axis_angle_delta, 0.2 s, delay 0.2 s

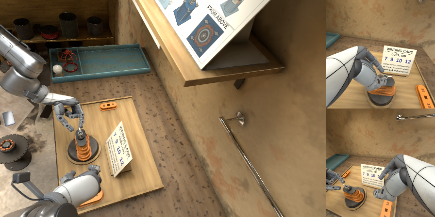R 472 -93 1061, 20 62 -76, 95 -31 -1, 19, tips 15 26 134, 16 76 135, 6 47 80, -11 43 71. L 542 112 978, -6 -64 -77, -100 0 8, 7, tips 16 -34 134, 20 -68 136, 7 -48 74, -11 -45 66. Camera 409 -359 1674, 51 39 -76, 75 -64 18

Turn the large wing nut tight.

right position: 0.0 0.0 0.0; gripper: 1.9; thumb: 0.0 0.0 0.0; index: 0.0 0.0 0.0; middle: 0.0 0.0 0.0; ring: 0.0 0.0 0.0
left position: -1.6 -0.5 0.0; rotation: 0.90 0.08 0.43 17.7; gripper: 2.5; thumb: -0.2 1.2 0.0; index: -0.4 -1.2 0.0; middle: 0.0 0.0 0.6; ring: 0.0 0.2 0.6
